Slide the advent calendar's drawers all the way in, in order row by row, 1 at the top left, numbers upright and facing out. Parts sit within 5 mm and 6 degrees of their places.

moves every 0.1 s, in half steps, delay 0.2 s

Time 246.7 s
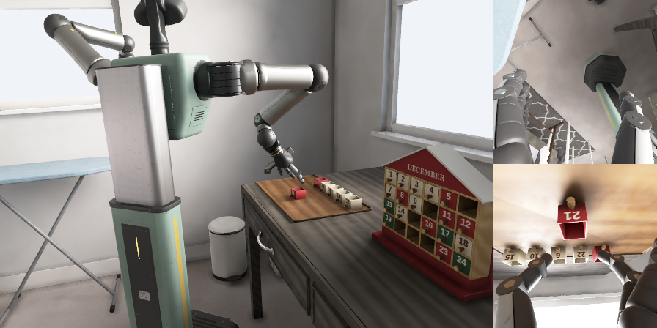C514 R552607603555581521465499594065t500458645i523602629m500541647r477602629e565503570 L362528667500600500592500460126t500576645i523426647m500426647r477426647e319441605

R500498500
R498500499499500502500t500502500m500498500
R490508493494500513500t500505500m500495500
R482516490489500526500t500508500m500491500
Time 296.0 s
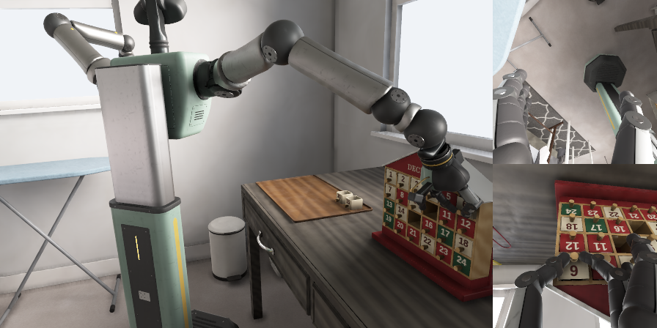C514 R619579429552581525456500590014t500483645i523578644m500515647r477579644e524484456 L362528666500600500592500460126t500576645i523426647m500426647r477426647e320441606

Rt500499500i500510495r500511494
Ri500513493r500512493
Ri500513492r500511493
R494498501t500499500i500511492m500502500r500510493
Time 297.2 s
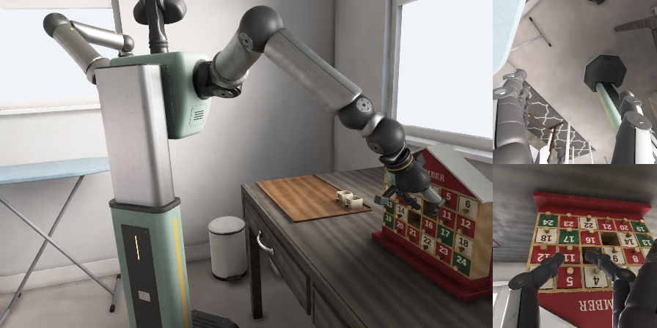C514 R603583445552582525456501590028t500476645i523602630m500522647r477603629e513472454 L362528666500600500592500460126t500576645i523426647m500426647r477426647e320441606

R470520603496504509500i500501499e560442551
R469520602497504508500e555452550
R469520602497504508500
R470520601497504508500
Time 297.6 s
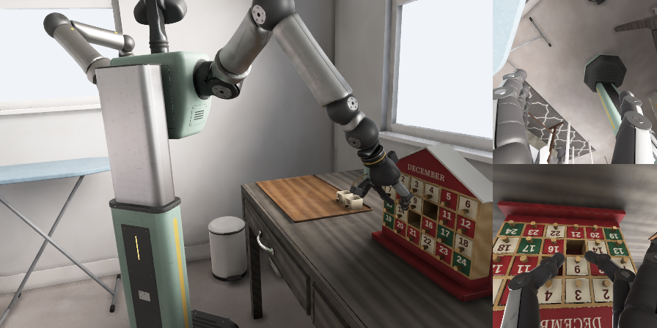C514 R597586465548585520459501591028t500476645i523602630m500522647r477602629e521462462 L362528666500600500592500460126t500576645i523426647m500426647r477426647e320441606

R468518599497504508500
R468518599499504509500
R470518601499504509500
R473518603496504509500
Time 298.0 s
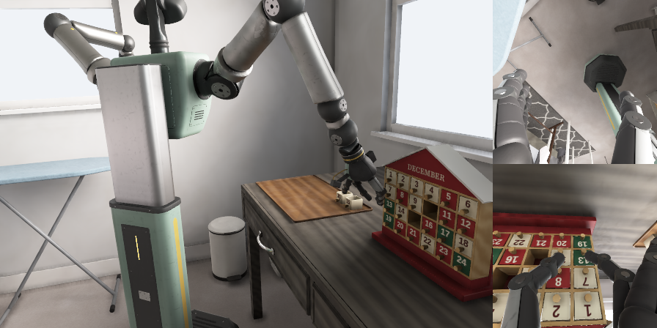C514 R589591489543589516463501593028t500476645i523601630m500522647r477602629e529457470 L362528666500600500592500460126t500576645i523426647m500426647r477426647e320441606

R477518605496504509500
R482518604496504509500
R489518601497504508500
R494518605497504508500
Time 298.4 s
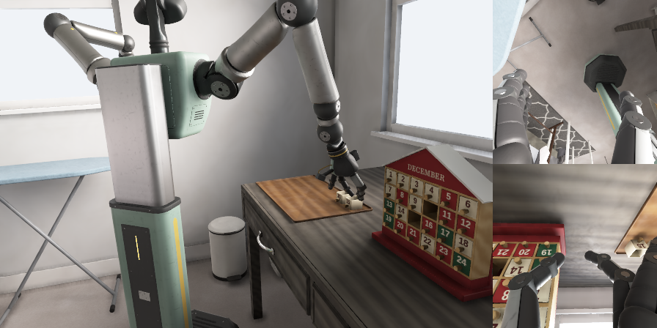C514 R584596512537592512466501594028t500476645i523601630m500522647r477602629e539460475 L362528666500600500592500460126t500576645i523426647m500426647r477426647e320441606

R501518605497504508500
R507518604497504508500
R510518606497504508500
R511516604497504508500
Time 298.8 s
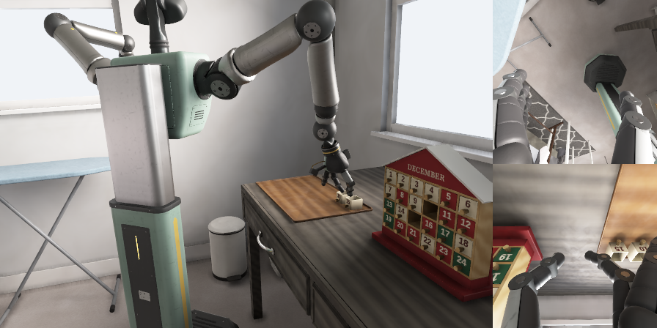C514 R584600535532594509468502595028t500476645i523601630m500522647r477602629e552471483 L362528666500600500592500460126t500576645i523426647m500426647r477426647e320441606

R512516603497506508500
R511516604497506508500
R510516602497504508500
R510518602499504509500
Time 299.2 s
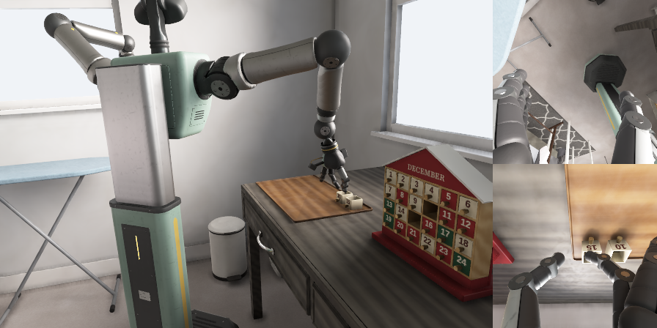C514 R586603556527596506471502596028t500476645i523601630m500522647r477602629e562485491 L363528666500600500592500460126t500576645i523426647m500426647r477426647e320441606

R511522594498504506500
R508528581498504506500
R504536551
R501540523
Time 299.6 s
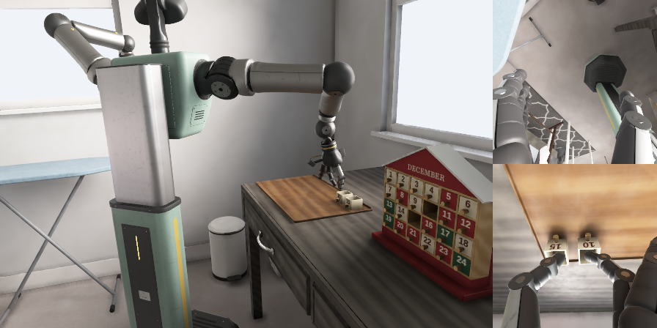C514 R589609579521598504474502597028t500476645i523601630m500522647r477602629e570509510 L363528666500600500592500460126t500576645i523426647m500426647r477426647e319441606

R499526504
hold
hold
R498498499
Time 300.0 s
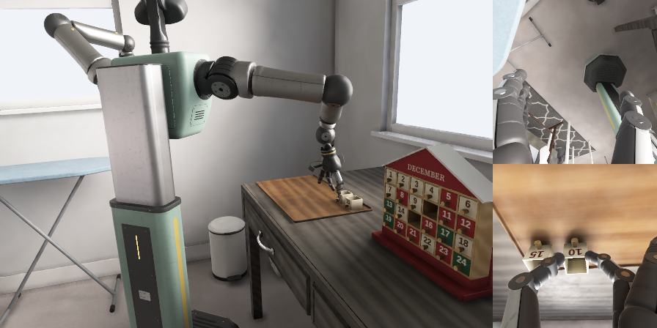C514 R589615582521598504475502597028t500476645i523601630m500522647r477602629e570514513 L363528666500600500592500460126t500576645i523426647m500426647r477426647e319441605

R498504499t500502500m500498500
R503530499t500505500m500494500
R506554499
R506554499t500505500m500494500e500522522
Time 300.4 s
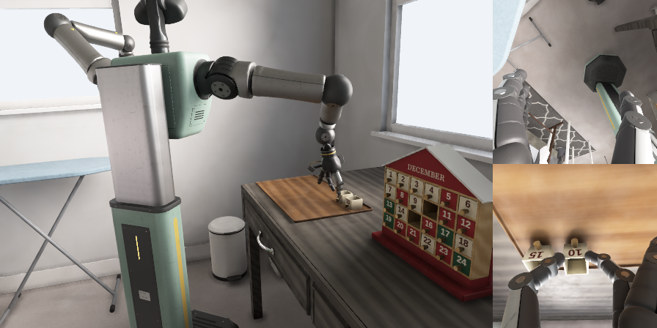C514 R590618583521598504475502597025t500477645i523601630m500521647r477602629e570515514 L362528666500600500592500460126t500576645i523426647m500426647r477426647e319441606

R503538499500500500500t500505500m500494500
R502516501t500505500m500494500
Rt500505500m500494500
Rt500505500m500495500
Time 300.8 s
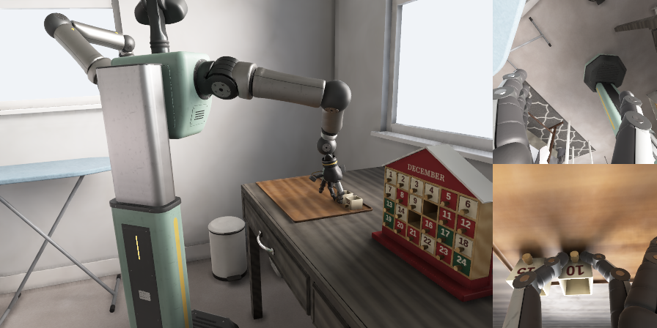C514 R591626583521598504475502597014t500482645i523601630m500514647r477602629e570518516 L363528666500600500592500460126t500576645i523426647m500426647r477426647e319441606

Rt500502500m500497500
Rt500507497i500500499m500487494r500499501
Rt500515492i500497502m500475486r500496503
Rt500522488i500494505m500466479r500493506
Rt500521489i500494505m500468480r500493505
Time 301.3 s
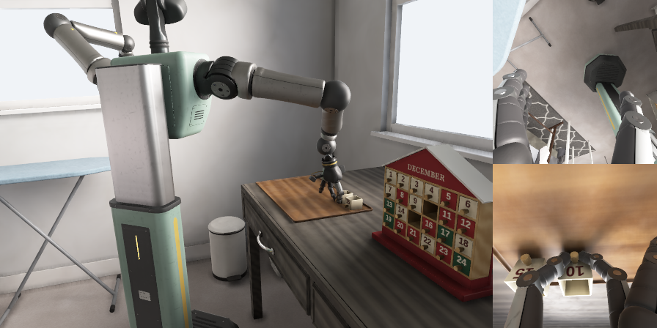C514 R591626583521598504475502597007t500486645i523600632m500511647r477602630e570518517 L362528666500600500592500460126t500576645i523426647m500426647r477426647e319441606

R498490499t500518491i500495504m500471483r500494505
R498482499t500517492i500496503m500473485r500494505
R498484499t500511495i500496503m500481491r500493504
Rt500508497m500485494r500494504
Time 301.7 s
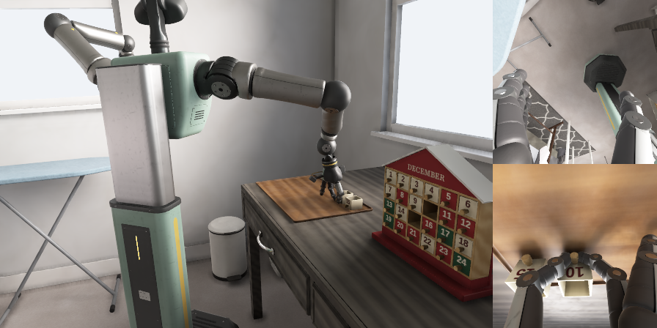C514 R591626583521598503475502597006t500487644i523593637m500510646r477595636e570518516 L363528666500600500592500460126t500576645i523426647m500426647r477426647e319441606

Rr500495503
Rr500493504
R500494500
R500476500
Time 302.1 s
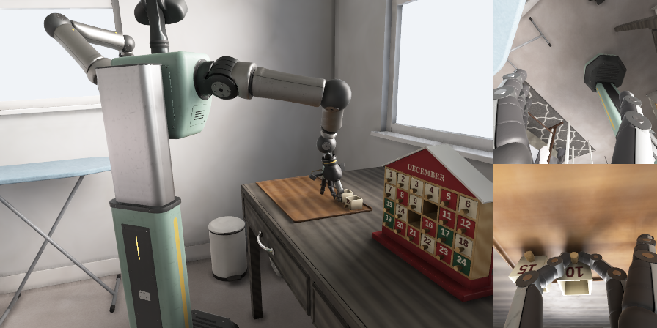C514 R590624583521598504475502597007t500486644i523589640m500510646r477588640e570517516 L363528666500600500592500460126t500576645i523426647m500426647r477426647e319441606

R499454497
R496436485r500497501
R491430467
R484442438499498497500
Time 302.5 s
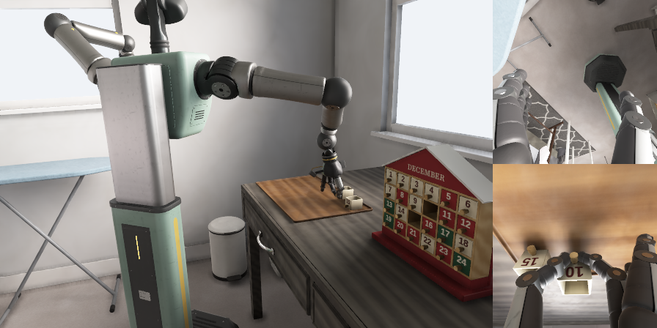C514 R591617582521598504475502597007t500486644i523589640m500510646r477582643e570513513 L363528666500600500592500460126t500576645i523426647m500426647r477426647e319441606

R479460413499496497500r500498501
R476476401501496496500
R473484397502496497500
R473490397501496498500
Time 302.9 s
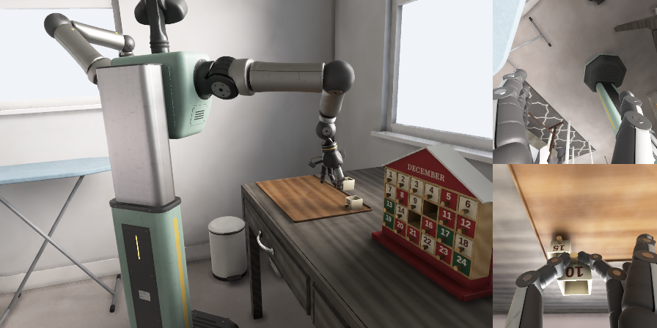C514 R587607568523597504473502596007t500486644i523589640m500510646r477579645e567497499 L363528666500600500592500460126t500576645i523426647m500426647r477426647e319441606

R475488398499496497500e461422451
R475488398501496496500e455426452
R475488398502496497500e452428457
R475488398501496498500e450432463
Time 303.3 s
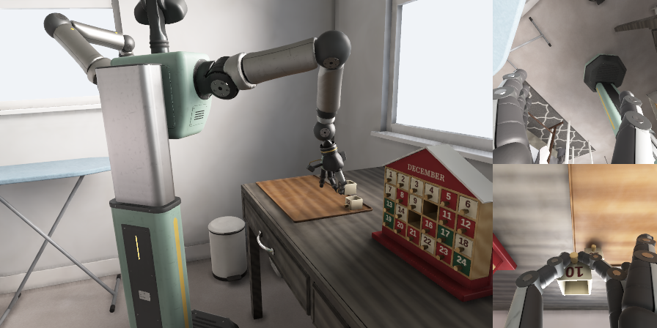C514 R582604545525597505470503595007t500486644i523589640m500510646r477578645e558479488 L363528666500600500592500460126t500576645i523426647m500426647r477426647e319441606

R478488398501496498500
R485488395502496497500
R492488395501496496500
R499488395501496496500
